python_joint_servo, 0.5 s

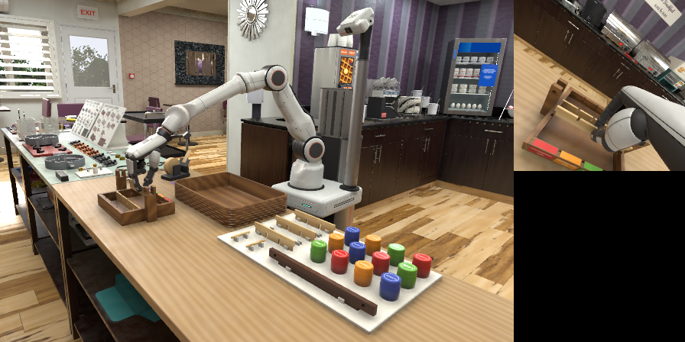R joints 20 27 90 14 26 -35, 763 -204 863, 9 -2 -100, 98 -15 10, 0, tips 22 57 176, 24 77 178, 9 64 89, -14 60 80, -31 59 72. Torso joints 374. Base. Camera 1314 938 1248, -68 -69 -25, -72 70 3
arm.servo_j([0.353, 0.469, 1.573, 0.245, 0.451, -0.603])
arm.gripper.move(0.000)
arm.move_thumb(0.022, 0.057, 0.176)
arm.move_index(0.024, 0.077, 0.178)
arm.move_middle(0.009, 0.064, 0.089)
arm.move_ring(-0.014, 0.060, 0.080)
arm.move_little(-0.031, 0.059, 0.072)
torso.move(0.374)
base.move(0.000, 0.000, 0.000)

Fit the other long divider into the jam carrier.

arm.servo_j([0.353, 0.469, 1.583, 0.258, 0.439, -0.610])
arm.move_thumb(0.025, 0.073, 0.171)
arm.move_index(0.026, 0.062, 0.172)
arm.move_ring(-0.014, 0.060, 0.079)
